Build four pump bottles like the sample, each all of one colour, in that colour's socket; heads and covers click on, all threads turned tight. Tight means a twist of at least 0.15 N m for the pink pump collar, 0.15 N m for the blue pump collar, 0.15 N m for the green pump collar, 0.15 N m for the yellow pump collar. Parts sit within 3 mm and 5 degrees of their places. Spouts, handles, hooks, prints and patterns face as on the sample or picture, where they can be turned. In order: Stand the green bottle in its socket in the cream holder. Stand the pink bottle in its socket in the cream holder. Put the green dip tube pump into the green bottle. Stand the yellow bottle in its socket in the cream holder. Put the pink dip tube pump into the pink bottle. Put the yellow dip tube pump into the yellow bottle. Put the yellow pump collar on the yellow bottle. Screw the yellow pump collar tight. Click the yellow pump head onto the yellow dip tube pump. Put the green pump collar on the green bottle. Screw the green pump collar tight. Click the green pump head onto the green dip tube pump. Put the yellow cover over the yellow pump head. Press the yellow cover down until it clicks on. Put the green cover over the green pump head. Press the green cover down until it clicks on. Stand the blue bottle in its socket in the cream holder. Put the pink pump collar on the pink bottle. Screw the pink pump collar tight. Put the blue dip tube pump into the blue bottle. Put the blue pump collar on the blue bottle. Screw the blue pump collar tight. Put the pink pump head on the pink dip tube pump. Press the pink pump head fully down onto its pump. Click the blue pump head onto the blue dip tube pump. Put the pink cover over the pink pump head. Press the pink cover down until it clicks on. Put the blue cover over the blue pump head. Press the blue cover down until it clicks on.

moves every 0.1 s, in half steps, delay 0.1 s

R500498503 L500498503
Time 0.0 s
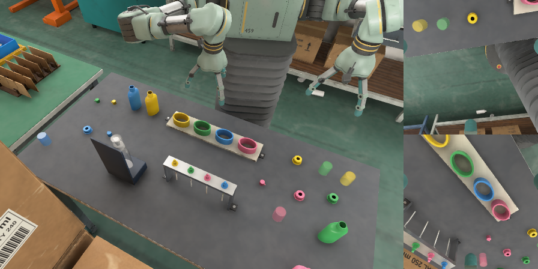C552 R510651422500600500599500490142t500418647i571541647m429541647e448610449 L603631392500600500401500510142t500582647i571459647m429459647e660587431

B500501498
B500505491
B500510481
B500516471
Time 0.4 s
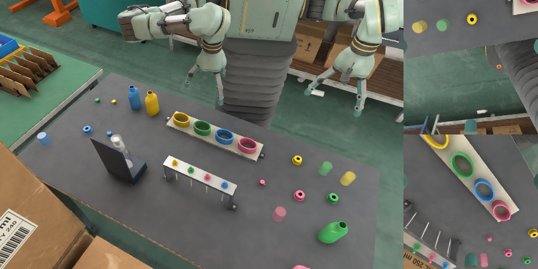C552 R509651423500600500599500488142t500418647i571541647m429541647e448610450 L601631391500600500401500512142t500582647i571459647m429459647e660587430

B500521463
B501526454
B501530446
B501534439
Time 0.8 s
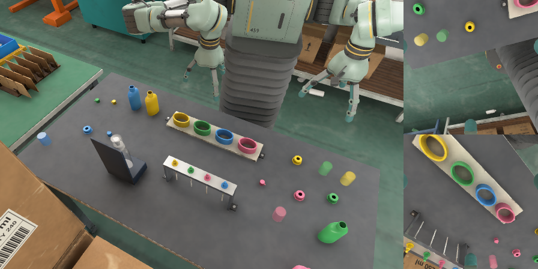C552 R508651429500600500597500477142t500418647i571541647m429541647e450610461 L596631387500600500403500523142t500582647i571459647m429459647e658587420

B501537433
B502540427
B503542422
B503544419
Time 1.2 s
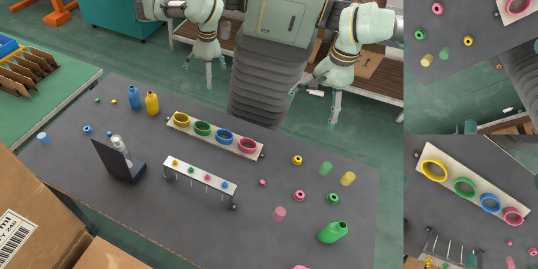C552 R506651439500600500591500458142t500418647i571541647m429541647e456610482 L584631380500600500409500542142t500582647i571459647m429459647e652587401

B503546417
B502547416
B502546415
B503546416
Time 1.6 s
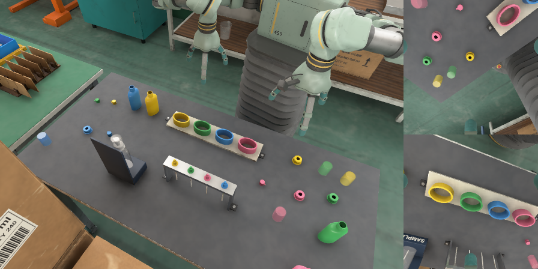C552 R507651451500600500578500437142t500418647i571541647m429541647e468611505 L568631376500600500422500563142t500582647i571459647m429459647e639587380

B503545418
B502543422
B502540426
B502538432
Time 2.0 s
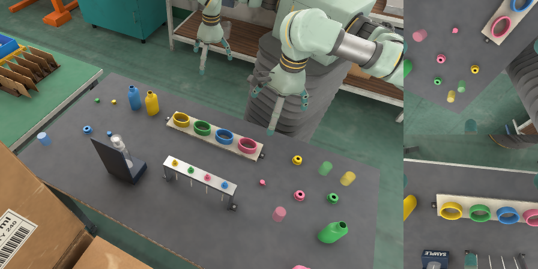C552 R510651463500600500561500421142t500418647i571541647m429541647e485611525 L552631375500600500439500579142t500582647i571459647m429459647e622587362

B501534438
B501530445
B501526452
B501522461
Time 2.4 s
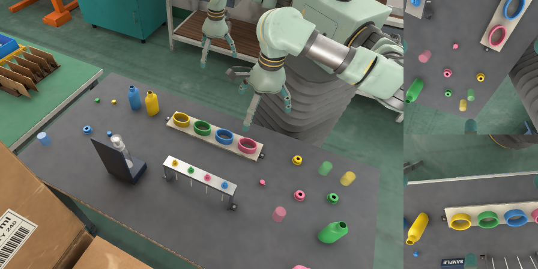C552 R515651471500600500546500411142t500418647i571541647m429541647e502611537 L541631377500600500454500589142t500582647i571459647m429459647e606587352

B500517470
B500511479
B500506488
hold
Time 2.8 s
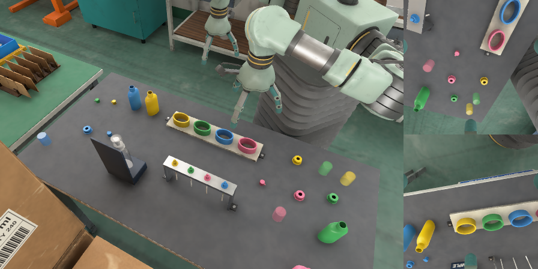C552 R517651474500600500539500408142t500418647i571541647m429541647e511610542 L535631378500600500461500592142t500582647i571459647m429459647e597587348

hold
hold
hold
hold
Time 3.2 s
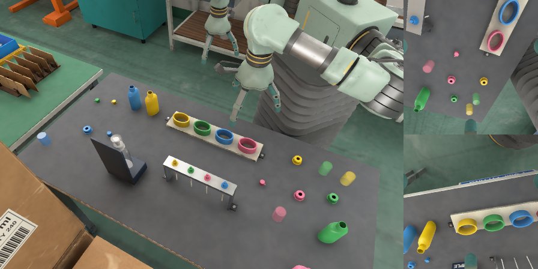C552 R517651475500600500538500408142t500418647i571541647m429541647e512610542 L535631379500600500462500592142t500582647i571459647m429459647e596587348

hold
L512502494t500492500i493504500m507504500
L522510484500496500500t500488500i489506500m511506500
L543524465500492500500t500489500i490506500m510506500
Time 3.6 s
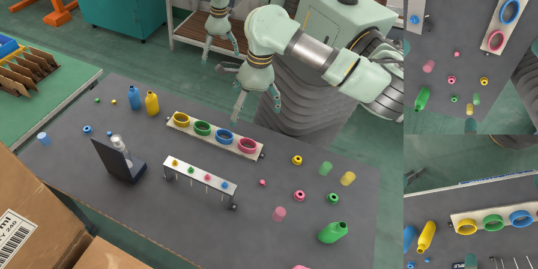C552 R517651475500600500538500408142t500418647i571541647m429541647e512610542 L536631379500600500462500592138t500577647i566462647m434462647e597587347

L562536446500488500500t500492500i491505500m509505500
L584548425500484500500t500494500i490506500m510506500
L600558410500478500500t500495500i490506500m510506500
L609564401500474500500t500494500i491505500m509505500
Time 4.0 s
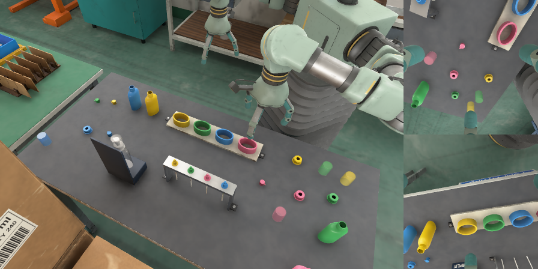C552 R517651475500600500538500408142t500418647i571541647m429541647e512610542 L548639366500600500453500588107t500565647i552470647m448470647e612594338

L612566401500470500500t500493500i491505500m509505500
L611566402500468500500t500492500i496502500m504502500
L611566402500468500500t500492500i496502500m504502500
L611566402498468499500t500492500
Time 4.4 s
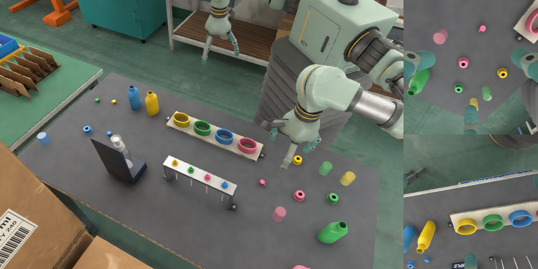C552 R517651474500600500538500408142t500418647i571541647m429541647e512610542 L565650351499600500439499579091t500557647i545474647m455474647e629602331

L611566402498468499500t500493500i486509498m514509498
L611566402498468499500t500501500i499501500m501501500
L609564404500470500500t500494499i494503499m506503499
L605562406500472500500t500499499i506497500m494497500
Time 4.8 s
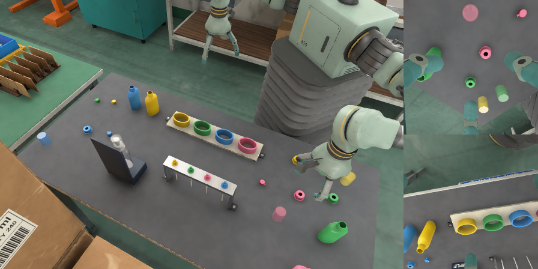C552 R517651474500600500538500408142t500418647i571541647m429541647e512611542 L584662333500600500425500566077t500551647i538478646m462478646e651611330

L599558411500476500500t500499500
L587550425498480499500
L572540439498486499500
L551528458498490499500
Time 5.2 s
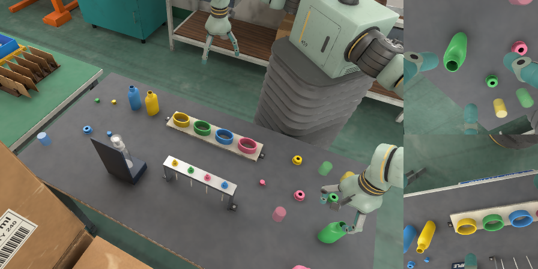C552 R517651474500600500538500408142t500418647i571541647m429541647e512611542 L600672318500600501417499555082t500549647i543476646m457476646e668618333

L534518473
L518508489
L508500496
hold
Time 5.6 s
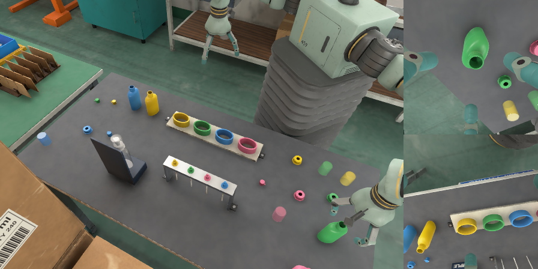C552 R517651474500600500538500408142t500418647i571541647m429541647e512611542 L606676313500600500415500552082t500549647i543476646m457476646e673620334

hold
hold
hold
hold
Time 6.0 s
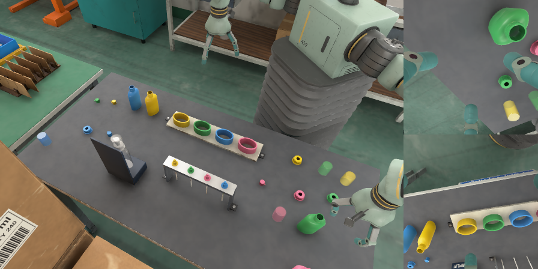C552 R517651474500600500538500408142t500418647i571541647m429541647e512611542 L606676312500600500415500552082t500549647i543476646m457476646e673620334

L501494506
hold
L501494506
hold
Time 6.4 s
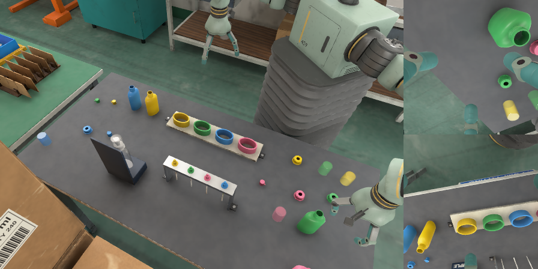C552 R517651474500600500538500408142t500418647i571541647m429541647e512611542 L606676313500600500415500552082t500549647i543476646m457476646e673620334

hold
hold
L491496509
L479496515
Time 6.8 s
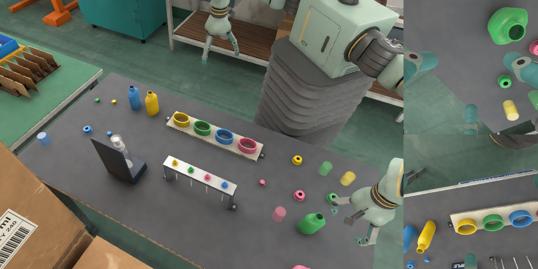C552 R517651474500600500538500408142t500418647i571541647m429541647e512611542 L606676313500600500415500552082t500549647i543476646m457476646e673620334

L458496527
L441496536
L432496542
L433496541
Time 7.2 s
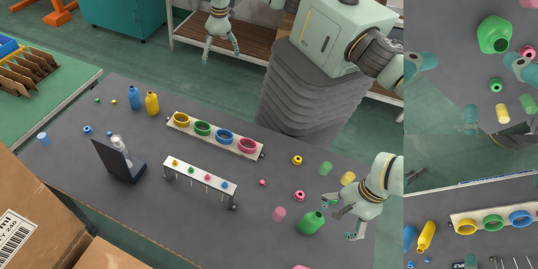C552 R517651474500600500538500408142t500418647i571541647m429541647e512611542 L598675317500600500415500552082t500549647i543476646m457476646e669619333

L449496532
L468496521
L486496512
L495496506
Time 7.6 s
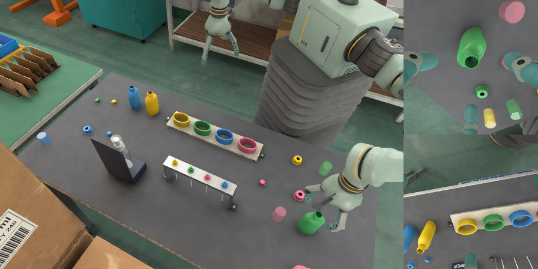C552 R517651474500600500538500408142t500418647i571541647m429541647e512611542 L590675322500600500415500552082t500549647i543476646m457476646e660617331

hold
hold
hold
hold
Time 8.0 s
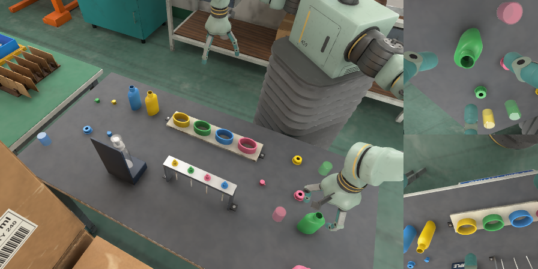C552 R517651474500600500538500408142t500418647i571541647m429541647e512610542 L589675322500600500415500552082t500549647i543476646m457476646e660617330

L502510501t500493500i494503501m506503501
L501524498t500488500i489506501m511506501
L502542497t500488500i489506500m511506500
L502548497t500488500i489506500m511506500
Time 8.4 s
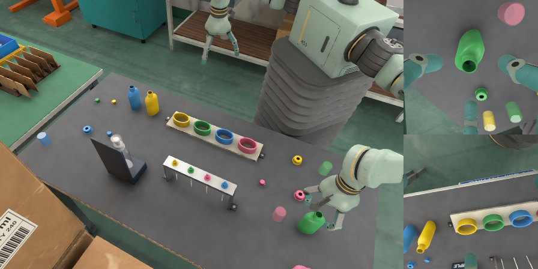C552 R517651474500600500538500408142t500418647i571541647m429541647e512610542 L589678322500600500415500552066t500540647i536480647m464480647e660618330

L501546498t500487500i489506500m511506500
L500534500t500487500i489506500m511506500
L500520503t500487500i489506500m511506500
L502508504t500498499i497501499m503501499
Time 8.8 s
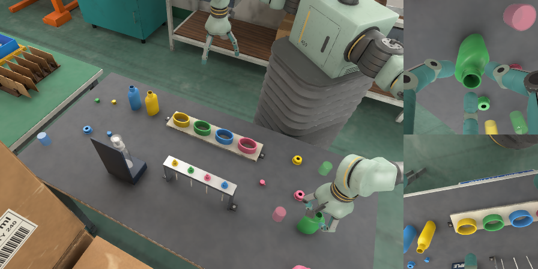C552 R517651474500600500538500408142t500418647i571541647m429541647e512611542 L589686321500600500415500552036t500524647i523487647m477487647e659619330

L502502504t500494498i492504497m508504497
Lt500499500i497502500m503502500
Lt500495499i495503499m505503499
L500494503t500493497i492505496m508505496
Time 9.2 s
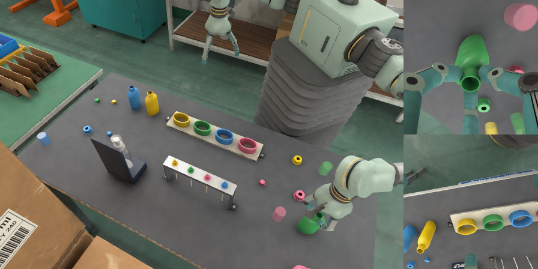C552 R517651474500600500538500408142t500418647i571541647m429541647e512611542 L589687321500600500415500552023t500519646i517490646m483490646e659619330

L500484503t500491496i490506495m510506495
L500466503t500494498i493504497m506504497
L496438509
L487414518500502500500
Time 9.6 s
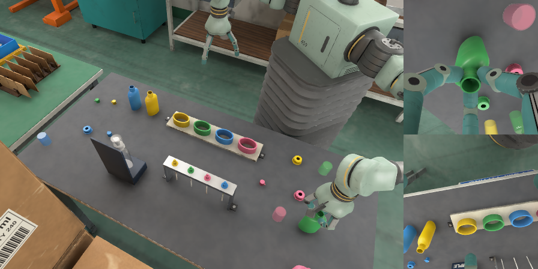C552 R517651474500600500538500408142t500418647i571541647m429541647e512611542 L589684321500600500415500552018t500517645i515491645m486492645e659619330

L469400539500504500500e468470496
L451402561500506500500e446464493
L429422587500508500500e421460492
L414446605500508500500
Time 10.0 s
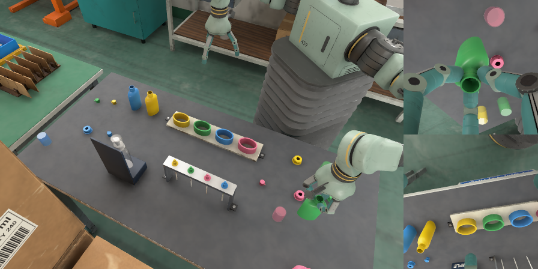C552 R517651474500600500538500408142t500418647i571541647m429541647e512610542 L583668328500600500416499554018t500517646i515491645m486492645e656615330

L404472618500508500500
L398488624500508500500
L397502628500508500500
L396506627500508500500
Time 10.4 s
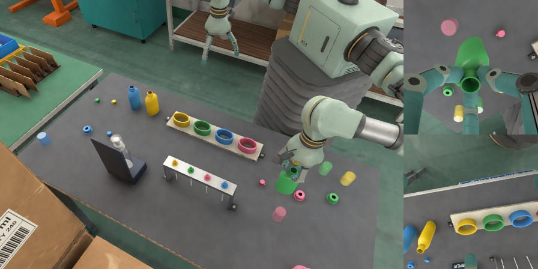C552 R517651474500600500538500408142t500418647i571541647m429541647e512610542 L567664348500600500419500558018t500517646i515491645m486492645e638610329

L397510628500510500500
L396508627502510501500
L397508625502510501500
L397508625502510501500
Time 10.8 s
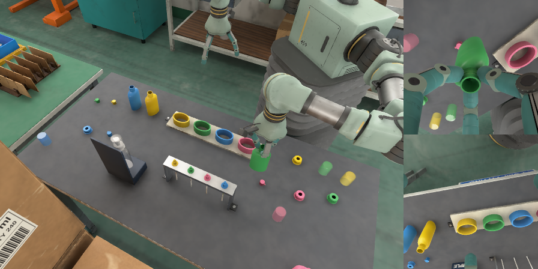C552 R517651474500600500538500408142t500418647i571541647m429541647e512610542 L548666370500600500422500563018t500517646i515491645m486492645e613609334

L398508626500510500500
L398510626499508502500
L397508625500508503500
L398508624500508503500
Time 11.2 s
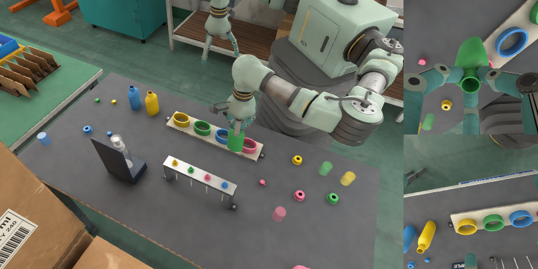C552 R517651475500600500538500408142t500418647i571541647m429541647e512610542 L530668391501600500426501567018t500517646i515491645m486492645e588609347

L400508620502508501500t500494497i493505496m506503497
L408508613499506502500t500492497i492506496m508504497
L421506598499506502500t500491496i490507495m509505496
L437504580
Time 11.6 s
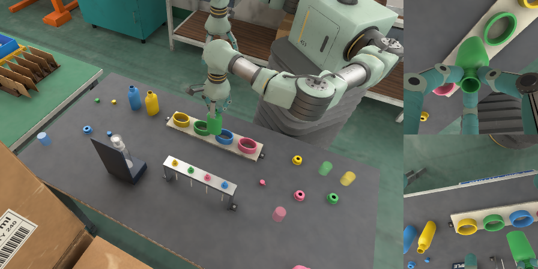C552 R517651475500600500538500408142t500418647i571541647m429541647e512610542 L513670412501600500429501570018t500516646i515491645m486491645e569610365

L456502554i489507494m509506495
L473502534502502501500
L488500516
hold
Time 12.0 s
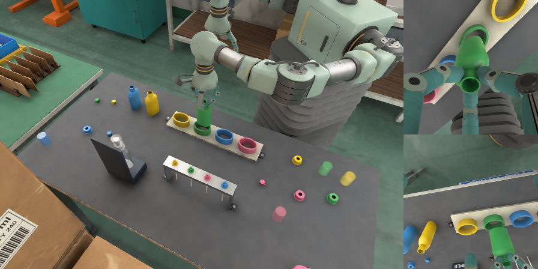C552 R517651475500600500538500408142t500418647i571541647m429541647e512610542 L504671422501600500430501572017t500516646i515491645m486491645e560610379

L503498500500500503500
hold
hold
L502504501
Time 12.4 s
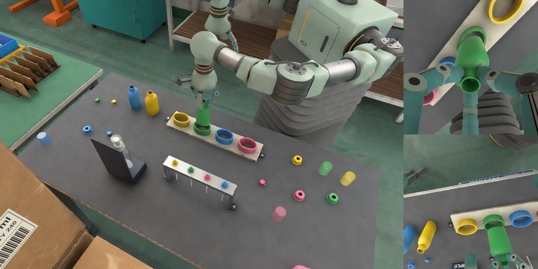C552 R517651475500600500538500408142t500418647i571541647m429541647e512610542 L504671422500600500430500572017t500516646i515491645m486491645e560610379

L502514501
L499530502500498500500
L499540502
L499550502
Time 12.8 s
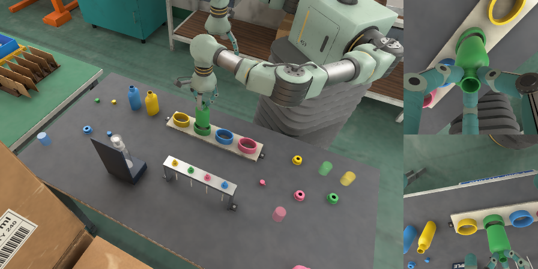C552 R517651475500600500538500408142t500418647i571541647m429541647e512610542 L504674423500600500430500571017t500516646i515491645m486491645e560612380

L503552500
L504546498
L504532498
L503518500
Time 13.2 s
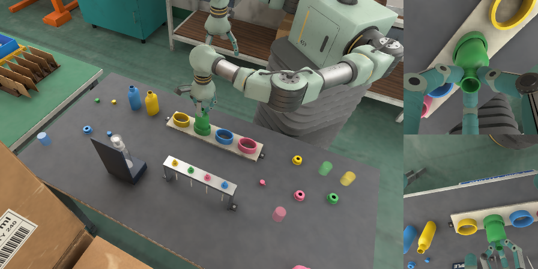C552 R517651475500600500538500408142t500418647i571541647m429541647e512610542 L503683423500600500430500571017t500516646i515491645m486491645e560618380

L503506500
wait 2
Lt500493497i492504496m507504497
L503502500t500498499i497502499m502501499
Lt500501500i501500500m499500500
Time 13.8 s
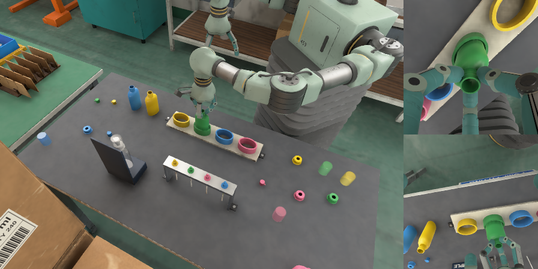C552 R517651475500600500538500408142t500418647i571541647m429541647e512610542 L503684423499600500430500571018t500516645i515491645m486491645e560619380

L504500498t500502500i502499500m498499500
L504496498t500504500i503499500m497499500
L504492498t500504500i504498500m497498500
L503480500t500513501i511494501m489494501
L504468498t500520501i518490501m482490501
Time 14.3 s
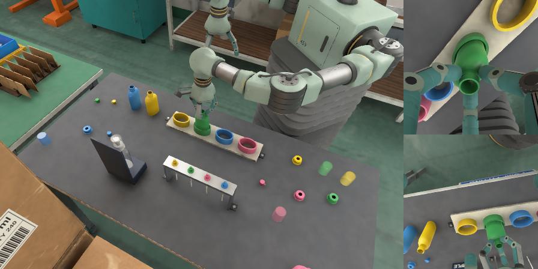C552 R517651475500600500538500408142t500418647i571541647m429541647e512610542 L503684423500600500430500571027t500521646i519489645m482489645e560619380

L507450493t500525501i522487501m477487501
L513438482t500518500i516491500
L527438453
L541448423e539474437
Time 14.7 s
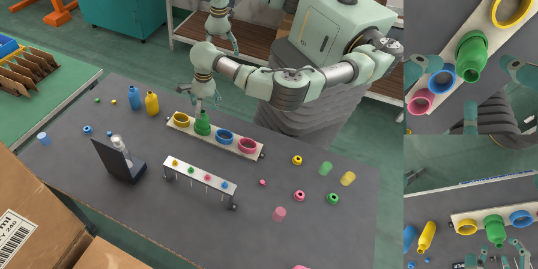C552 R517651475500600500538500408142t500418647i571541647m429541647e512610542 L504678422500600500430500571075t500546647i539477647m461477647e560615379

L557464391e561484409
L567476371e572492401
L572488360
L575496359
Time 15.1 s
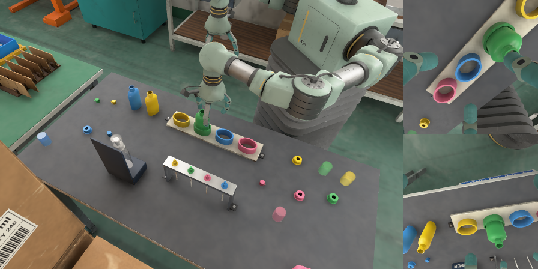C552 R517651475500600500538500408142t500418647i571541647m429541647e512610542 L512671406499600500430499571082t500549647i542476646m458475646e570610364

L575502359
L575504359
L574504361
L574506361
